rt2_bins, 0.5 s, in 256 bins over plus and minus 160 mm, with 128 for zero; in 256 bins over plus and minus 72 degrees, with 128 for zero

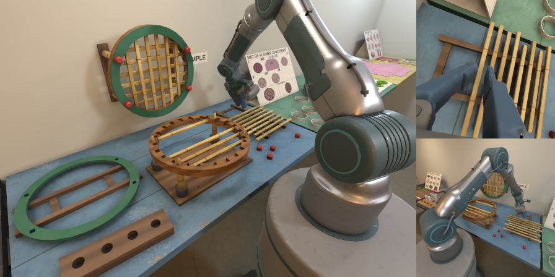R 657 -259 76, 8 -49 -87, -98 -17 1, 18. Base. Camera -92 427 516, 71 -45 -54, -53 -85 0

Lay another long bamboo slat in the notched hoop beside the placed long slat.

0 131 125 99 128 128 128 205 128 128 128
